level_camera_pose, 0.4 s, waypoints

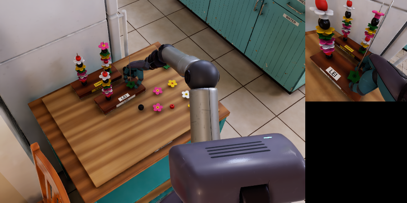R -71 1077 884, -24 93 -29, -82 -3 57, 24, tips 14 19 124, 15 72 125, 6 45 64, -10 43 57, -22 42 52. Base. Camera 1141, 2 81 59, 100 -2 0
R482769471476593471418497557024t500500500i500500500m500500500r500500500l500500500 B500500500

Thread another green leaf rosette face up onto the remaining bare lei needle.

R482769471476593471418497557022 B500499500
